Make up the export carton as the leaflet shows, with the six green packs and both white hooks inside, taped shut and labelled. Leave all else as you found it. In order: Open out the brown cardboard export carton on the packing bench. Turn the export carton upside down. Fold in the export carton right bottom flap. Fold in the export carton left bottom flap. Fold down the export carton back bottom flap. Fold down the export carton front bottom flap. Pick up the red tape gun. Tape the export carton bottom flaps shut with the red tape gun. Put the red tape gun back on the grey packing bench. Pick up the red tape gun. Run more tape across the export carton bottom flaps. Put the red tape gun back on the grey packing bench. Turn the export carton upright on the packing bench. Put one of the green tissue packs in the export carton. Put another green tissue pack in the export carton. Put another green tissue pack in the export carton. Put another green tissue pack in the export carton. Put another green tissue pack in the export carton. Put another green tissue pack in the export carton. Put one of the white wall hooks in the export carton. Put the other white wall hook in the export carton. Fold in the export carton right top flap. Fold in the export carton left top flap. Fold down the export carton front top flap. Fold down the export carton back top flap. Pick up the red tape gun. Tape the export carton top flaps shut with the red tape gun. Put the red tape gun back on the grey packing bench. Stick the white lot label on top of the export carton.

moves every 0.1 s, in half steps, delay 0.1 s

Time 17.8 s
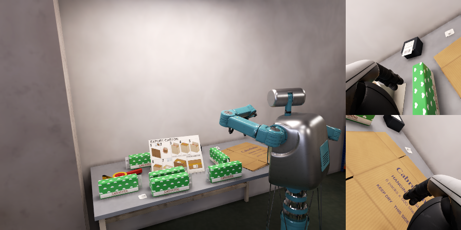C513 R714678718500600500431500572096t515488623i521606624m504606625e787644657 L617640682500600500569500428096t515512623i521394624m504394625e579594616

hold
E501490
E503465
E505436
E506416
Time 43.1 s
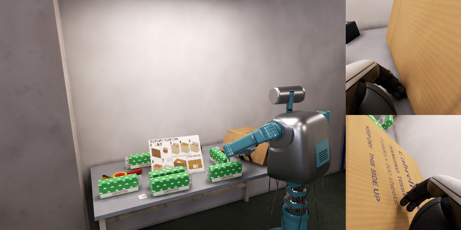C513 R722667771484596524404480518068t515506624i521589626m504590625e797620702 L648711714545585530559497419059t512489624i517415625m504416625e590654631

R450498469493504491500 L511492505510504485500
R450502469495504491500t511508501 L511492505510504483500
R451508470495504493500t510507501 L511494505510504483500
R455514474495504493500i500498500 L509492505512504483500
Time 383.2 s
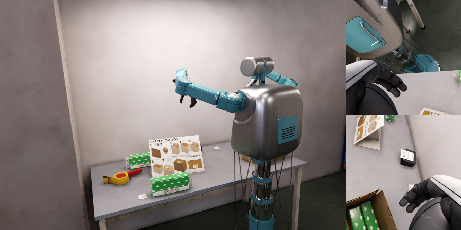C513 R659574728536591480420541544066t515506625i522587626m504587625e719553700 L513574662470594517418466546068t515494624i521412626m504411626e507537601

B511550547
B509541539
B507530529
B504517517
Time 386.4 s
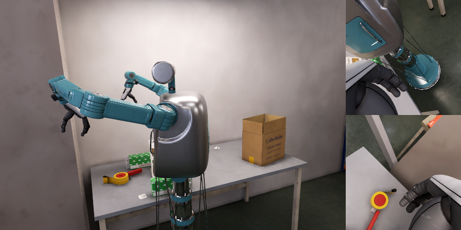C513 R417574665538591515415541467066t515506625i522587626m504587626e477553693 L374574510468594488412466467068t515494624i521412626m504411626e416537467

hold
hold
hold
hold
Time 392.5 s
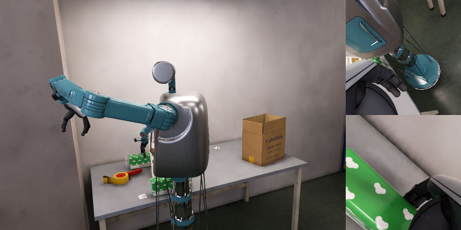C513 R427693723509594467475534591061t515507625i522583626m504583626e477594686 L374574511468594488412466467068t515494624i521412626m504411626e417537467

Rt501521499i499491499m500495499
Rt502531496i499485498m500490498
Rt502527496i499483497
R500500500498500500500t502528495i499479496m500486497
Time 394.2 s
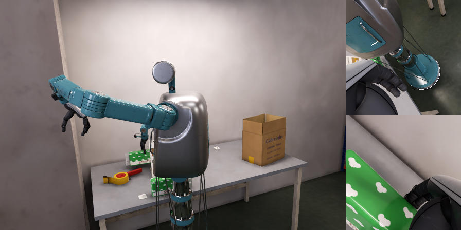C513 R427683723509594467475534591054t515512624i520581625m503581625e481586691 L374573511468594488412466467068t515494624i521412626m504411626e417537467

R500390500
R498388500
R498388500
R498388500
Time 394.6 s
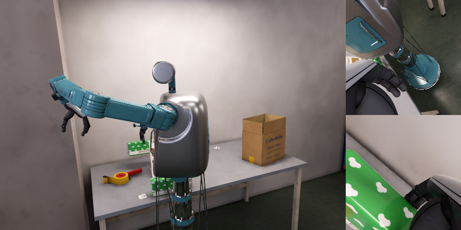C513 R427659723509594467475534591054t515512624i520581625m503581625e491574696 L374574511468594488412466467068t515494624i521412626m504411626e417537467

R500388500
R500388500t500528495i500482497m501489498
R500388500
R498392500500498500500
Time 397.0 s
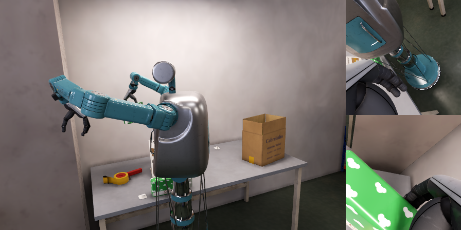C513 R419576671532594491410533527054t515512624i521581625m504581625e486555696 L374574511468594488412466467068t515494624i521412626m504411626e417537468

R497488480
R500494494500498500500
R500498500
hold
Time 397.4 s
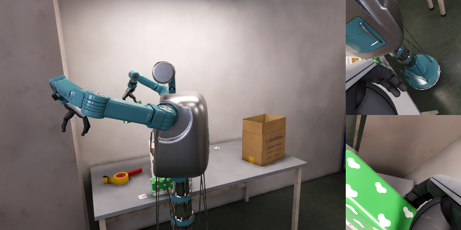C513 R419573667533594492409534524054t515512624i521581625m504581625e482554695 L374574511468594488412466467068t515494624i521412626m504411626e417537468

hold
hold
B497497496
B489491483
B477482467
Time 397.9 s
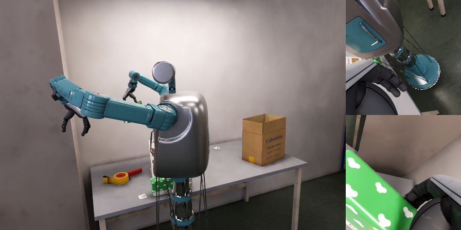C513 R420574668533594491409534525054t515512624i521581625m504581625e483554695 L374574512468594488412466468068t515494624i521412626m504411626e417537468

R509498507498500500500 B466474452
B458468442
B455466437
R502498498 B456467438
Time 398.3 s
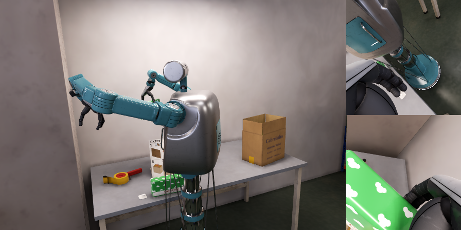C513 R456574688531594486414534538054t515512624i521581625m504581625e517554703 L387573541467594493408466482068t515494624i521412626m504411626e420537487

B461471444
B469477455
B480484470
B491493486
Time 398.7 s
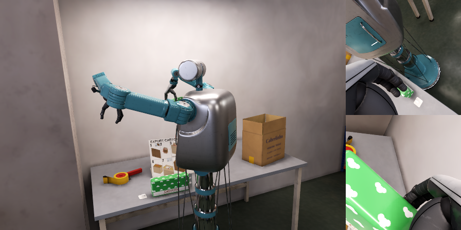C513 R496574701528594481421534551054t515512624i521581625m504581625e561554707 L404573567466594498406465497068t515494624i521412626m504411626e429537511

B496494490
B491485479
B482472461
B475462446
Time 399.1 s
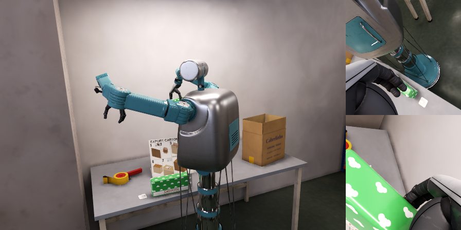C513 R506573704528594480425535556054t515512624i521581625m504581625e574554707 L407575576467594501406467502068t515494624i521412626m504411626e431537519

B470455438
B468454436
B470457439
B475463446
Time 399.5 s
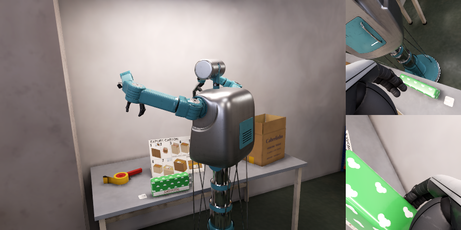C513 R555574718523594474436534569054t515512624i521581625m504581625e618554707 L433574611467594507408466520068t515494624i521412626m504411626e443537548

B481471459
B488482475
B496492489
B499491488
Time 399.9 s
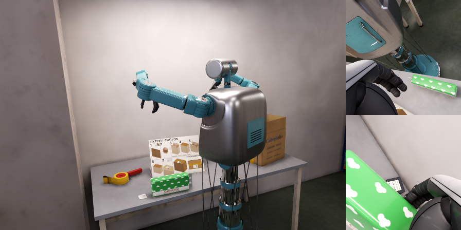C513 R584574721519594472444534576054t515512624i521581625m504581625e649554703 L451573628467594510411465530068t515494624i521412626m504411626e455537567

B496479474
B492465457
B489454444
B487447436
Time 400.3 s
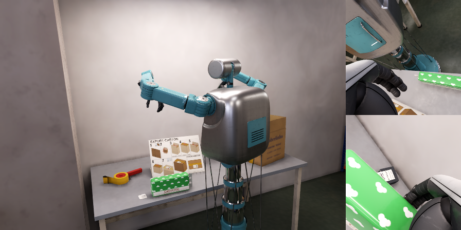C513 R605573725518594470452534581054t515512624i521581625m504581625e665554701 L463574645469594514414466539068t515494624i521412626m504411626e461537581

B486446435
B487450439
B490457447
B493467459
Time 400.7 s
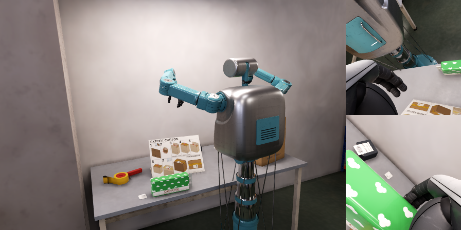C513 R653574726511594468469534589054t515512624i521581625m504581625e707554691 L499574676472594519423466555068t515494624i521412626m504411626e484537613

B496480475
hold
hold
hold
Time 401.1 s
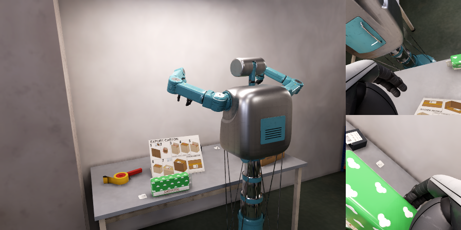C513 R669574725508594467474534590054t515512624i521581625m504581625e725554684 L512573684473594521427466559068t515494624i521412626m504411626e496537626

hold
hold
hold
Ri501482497m499488497
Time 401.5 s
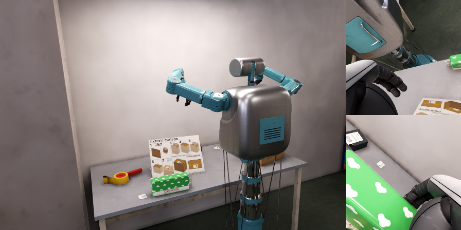C513 R668574725509594467474534590054t515512624i521581625m504581625e724554684 L511573684473594521427466559068t515494624i521412626m504411626e495537625

hold
hold
hold
L497510492500502500500t500505500i500495500m500496500
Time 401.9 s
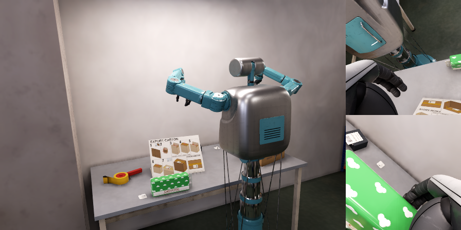C513 R668574725509594467474534590053t515512624i522580625m503581625e724554684 L511574684473594521427466559068t515494624i521412626m504411626e495537625

L490524479500504500500t500508500i500492500m500493500
L483542462500508500500
L479558449500512500500
L476570441500514500500
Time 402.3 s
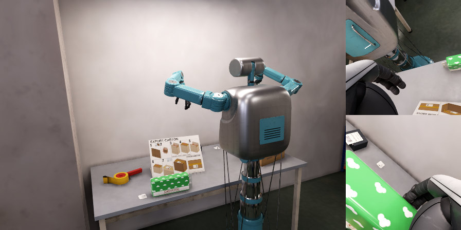C513 R668574725509594467474534590053t515512624i523580625m503581625e724554684 L509580678474594523430465562082t515502624i521405626m504405626e492540621

L473574437500516500500
L472576436498516499500e473532433
L472576436498516499500
L472574436500516500500
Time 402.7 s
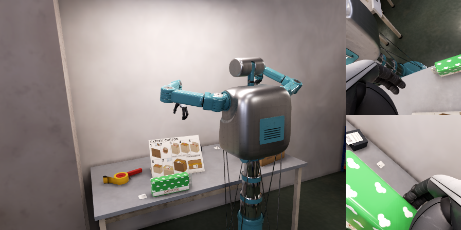C513 R668574725509594467474534590053t515512624i523580625m503581625e724554684 L503596665477594525438465570083t515503624i521404626m504404626e485548607

L473576435500516500500
L473576435498516499500
L473576437498516499500
L473576437500516500500
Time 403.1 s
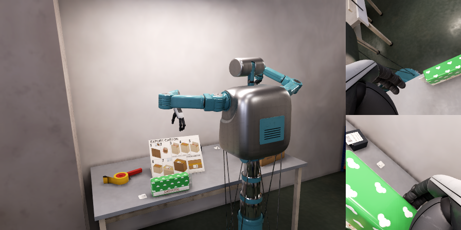C513 R668574725509594467474534590053t515512624i523580625m503581625e724554684 L497613651480594528446466577083t515503624i521404626m504404626e482556593

L474574436500514500500
L473574435500514500500
Rt503527495i498482497 L472576436500516500500
L472576436500516500500
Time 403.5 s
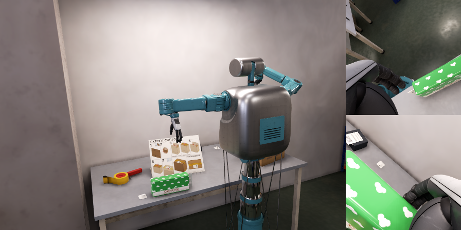C513 R668574725509594467474534590053t515512624i523580625m503581625e724554684 L492629637484594530456466583083t515503624i521404626m504404626e483562579

L474576436500516500500
L474576436500516500500
L473574437500516500500
L472570439500514500500
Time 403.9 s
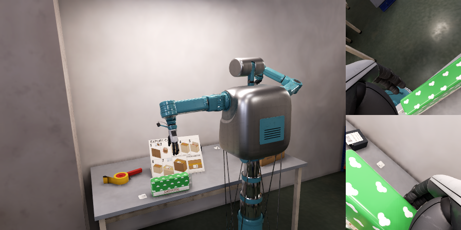C513 R668574725509594467474534590053t516512624i521581625m503581625e724554684 L486646623488594532466466588083t515503624i521404626m504404626e485564569

L476564445500512500500
L482548460499510502500
L489530472499506502500
Rt501527495m501489497 L496514487
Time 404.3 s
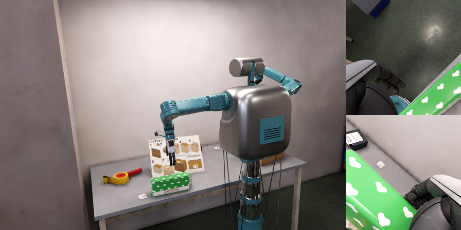C513 R668574725509594467474534590053t516512624i521581625m503581625e724554684 L482658613490594533474466590083t515503624i521404626m504404626e487565564

hold
L500500500
hold
L500502500
Rt500527495 L500512500
L500528500
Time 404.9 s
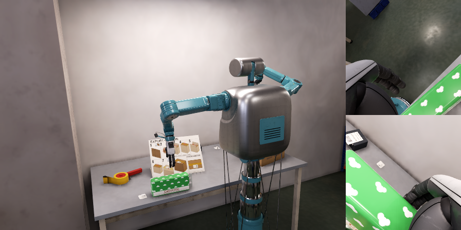C513 R668574725509594467474534590053t516512624i521580625m503581625e724554684 L482660612490594533474466590083t515503624i521404626m504404626e487565564

L500550500
L500568500
L498578499
L500580500
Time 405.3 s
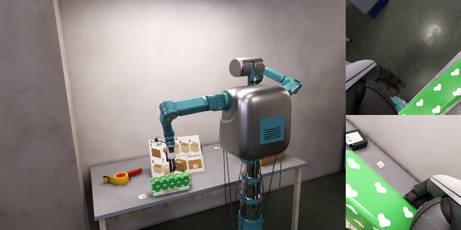C513 R668574725509594467474534590053t515512624i521580625m503581625e724554684 L482670612490594533474466590083t515503624i521404626m504404626e485567570

L501572498
L501562498
L500552500
L500544500
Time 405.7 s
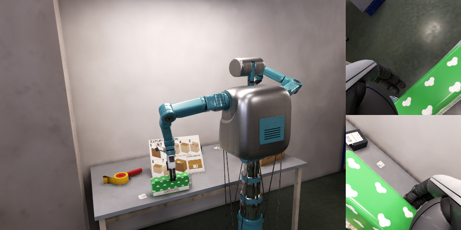C513 R668574725509594467474534590053t515512624i521580625m503581625e724554684 L482685612490594533474466590083t515503624i521404626m504404626e483573581

L500532500
L500520500
L501510498
hold
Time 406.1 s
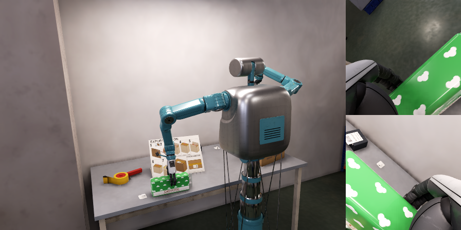C513 R668574725509594467474534590053t515512624i521580625m503581625e724554684 L482693612490594533474466590083t515503624i521404626m504404626e483577587

L500500500
hold
Lt500497500i500502500m500502500
Lt500491500i500507500m500508500
Lt500488500i500511500m500511500
Lt500488500i500511500m500511500
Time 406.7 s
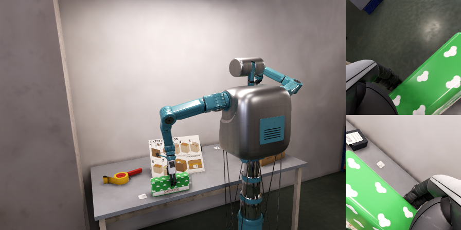C513 R668574725509594467474534590053t515512624i521580625m503581625e724554684 L482693612490594533474466590077t515499624i521407626m504407626e484577587

Lt500489500i500511500m500512500
Lt500501500i500499500m500500499
Lt501490500i500505500m500502499
Lt501478498i500512499m500506498
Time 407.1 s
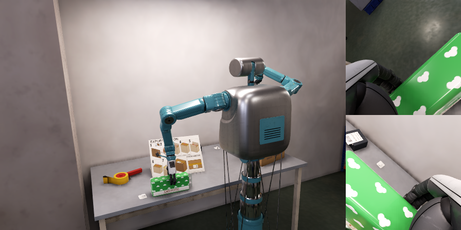C513 R668574725509594467474534590053t515512624i521580625m503581625e724554684 L482693612490594533474466590061t515492624i521416626m504416626e484577587

Rt500527495 Lt502470495i499518498m500510498
Lt501474495
Lt502473495i499521497m500514498
hold
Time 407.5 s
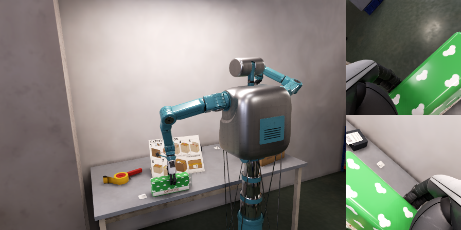C513 R668574725509594467474534590053t514512624i521580625m503581625e724554684 L482693612490594532474466591056t515487624i521416626m504415625e483577587

hold
L500492500
L500480500
L500460500
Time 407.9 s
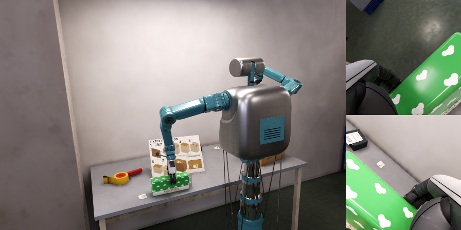C513 R668574725509594467474534590053t514512624i521580625m503581625e724554684 L482692612490594533474466590054t515487624i521418625m504417625e483577586

L501440498t501473495m501510498
L501418498
L501402498
L500396500
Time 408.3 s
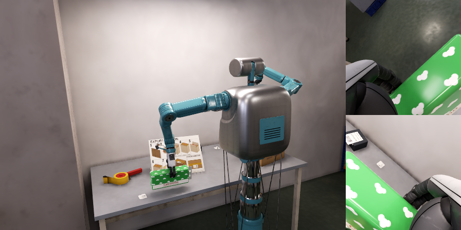C513 R668574725509594467474534590053t514512624i521580625m503581625e724554684 L482677612490594533474466590054t515487624i521418625m504418625e483571577

L501394503
L504394506500494500500
L507394508500490500500
L510394512501486498500e514492462
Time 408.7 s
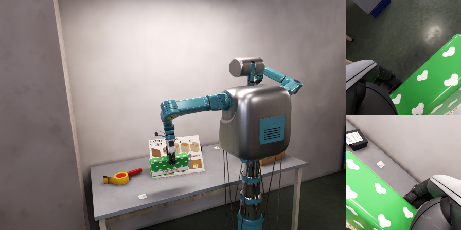C513 R668574725509594467474534590053t514512624i521580625m503581625e724554684 L483654613489594533472466590054t515487624i521418625m504418625e487564563

L512394515501482498500e511498474
L512396517500482500500e508502484
L512396517500482500500e504502493
L513396518500480500500
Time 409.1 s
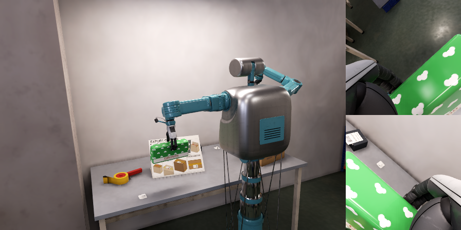C513 R668574725509594467474534590053t514512624i521580625m503581625e724554684 L485632616485594531461465585054t515487624i521418625m504418625e490563556

Rt502527495 L518400522500482500500
L528414534498484499500
L536428549500486500500
L545444565500486500500
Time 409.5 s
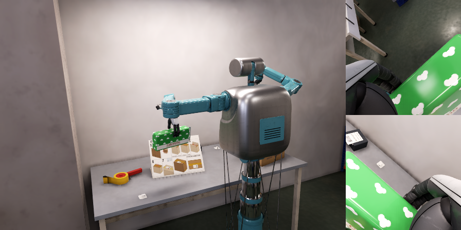C513 R668574725509594467474534590053t514512624i521580625m503581625e724554684 L490611622481594529450466580054t515487624i521418625m504418625e488562559

L554454574501488498500
L559458579501490498500
L560460582500490500500
L560462582500490500500
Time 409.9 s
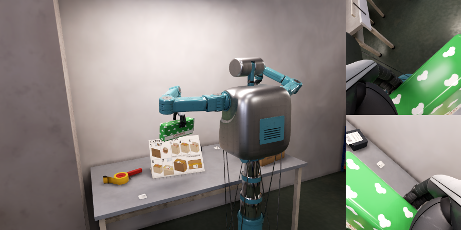C513 R668574725509594467474534590053t514512624i521580625m503581625e724554684 L501601638479594527443466575054t515487624i521418625m504418625e483560577

L561460580501490498500e501474599
L561460580503488499500e509468597
L561460580502488501500
L559462574500490500500
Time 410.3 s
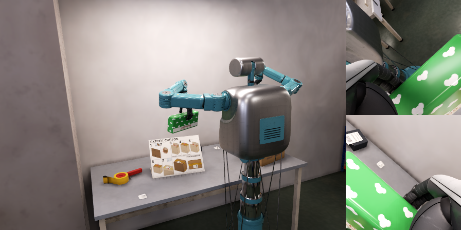C513 R668574725509594467474534590053t514512624i521580625m503581625e724554684 L514593655477594525437466570054t515487624i521418625m504418625e483554599

Rt503527495m501488497 L553464569501492498500
L539474551503494499500
L526482533502496501500
L512490515
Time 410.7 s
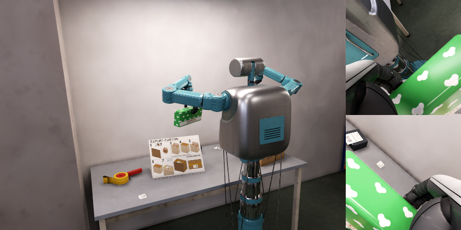C513 R668574725509594467474534590053t515512624i521580625m503581625e724554684 L523587669475594524433466566054t515487624i521418625m504418625e487550617

hold
hold
hold
hold
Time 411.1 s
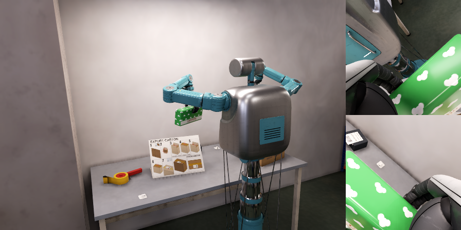C513 R668574725509594467474534590053t515512624i521580625m503581625e724554684 L524586670475594524433466566054t515487624i521418625m504418625e489549619

hold
B501493496
B502481488
B503468480
B503457473
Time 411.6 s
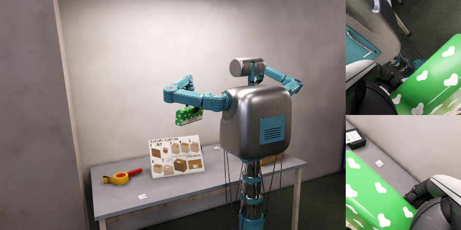C513 R671573725509594467476534591053t515512624i521580625m503581625e728554684 L527586672476594524434466567054t515487624i521418625m504418625e492549623

B504448467
B504442463
B504439462
B504440463
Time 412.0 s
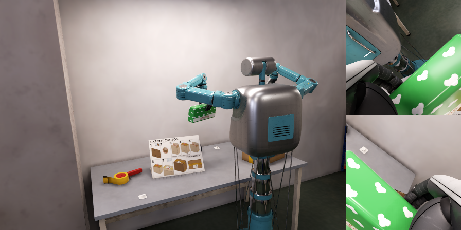C513 R705574728505594466485534593053t515512624i521580625m503581625e756554682 L556586690478594526441466573054t515487624i521418625m504418625e515549644

B504444465
Lt500473494i500518497m500510498 B504450468
B503459474
B502471481
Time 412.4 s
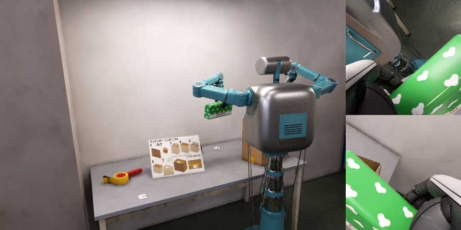C513 R742574728501594466495534594053t515512624i521580625m503581625e787554676 L590586706481594528449466579054t515487624i521418625m504418625e544549664

B502483489
L492500498
Lt503473495m500511498
hold
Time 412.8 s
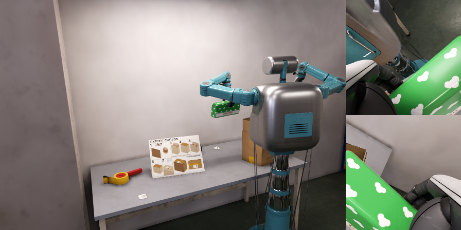C513 R755574726500594466499534594053t515512624i521580625m503581625e798554673 L603586710482594529452466581054t513487624i521418625m504417625e554549671

hold
hold
hold
hold
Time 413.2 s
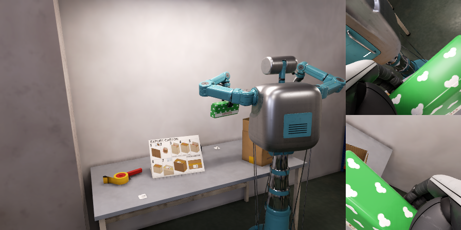C513 R754574726500594466498534594053t515512624i521580625m503581625e798554673 L601586710482594529452466581054t514487624i521418625m504417625e554549671

hold
hold
hold
L516498503
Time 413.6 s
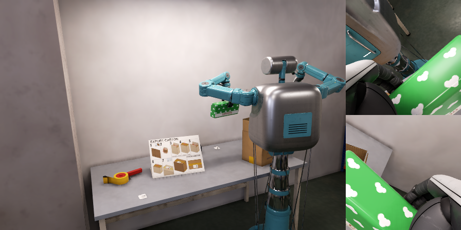C513 R754574726500594466499534594053t515512624i521580625m503581625e798554673 L601586710482594529452466581054t514487624i521418625m504417625e554549671

L531500507
L557502512502500500500
L580502517t504473495
L596502520502500500500
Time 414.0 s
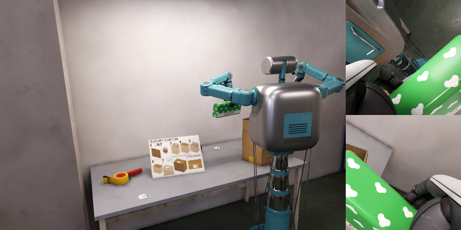C513 R754573726500594466499534594053t515512624i521580625m503581625e798554673 L608586712482594530452465581054t514487624i521418625m504417625e557549675

L601504523502498500500e572484556
L603504524504498501500e579484553
L602502521504500501500e580488547
L602504521e583490542
